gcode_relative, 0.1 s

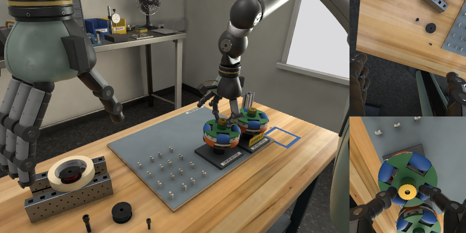R 415 -195 147, 0 1 -100, 89 -45 0, 35, tips 0 -27 145, 23 102 129, 0 26 147, -23 98 133. L 430 279 338, 0 0 -100, 0 -100 0, 126, tips 0 76 145, 23 -74 147, 0 -74 147, -23 -74 147. Base. Camera 168 413 513, 51 -71 -49, -81 -58 0

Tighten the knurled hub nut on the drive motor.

T1 G91 G1 X0.4 Y0.3 Z0.0 A0.0 B-0.1 C1.1 S35.3
